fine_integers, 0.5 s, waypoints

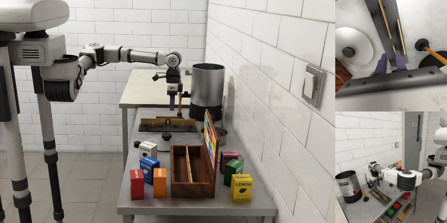R 653 308 114, 0 0 -100, 8 100 0, 24. Base. Camera 590 -1136 607, 3 94 -34, 100 -2 2
65311,30789,11407,-1190,-31362,56,2353,0,0,0

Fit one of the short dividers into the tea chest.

66262,35025,9123,-151,-31367,-78,2353,1,0,0
